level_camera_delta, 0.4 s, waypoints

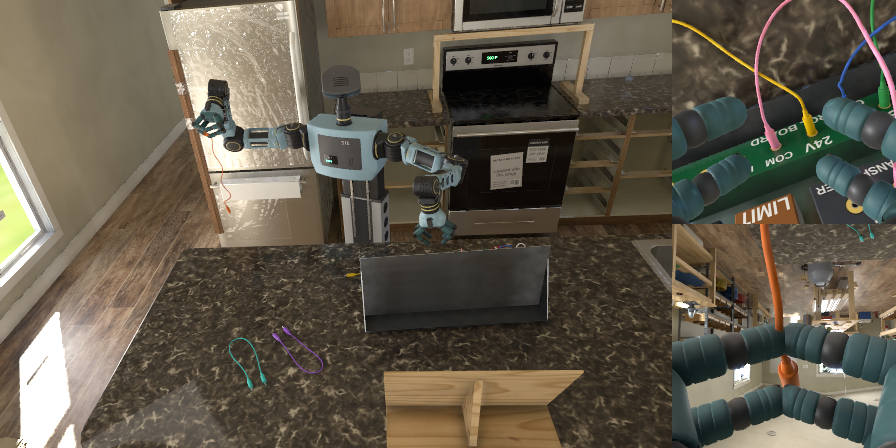R -542 661 1695, -15 58 -80, 98 0 -18, 0, tips 19 -4 108, 19 5 108, -19 4 105, -19 -6 105. L 260 959 1331, 17 98 -3, 93 -17 -32, 36, tips 19 26 110, 19 -26 110, -19 -26 111, -19 26 111. Base. Camera 1146, -5 54 84, 100 8 0

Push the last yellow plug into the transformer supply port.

R500500500500500500501t500512490i500481482m500487488r500514488 L365560543508564509501t500501500i500500500m500500500r500500500 B500500500
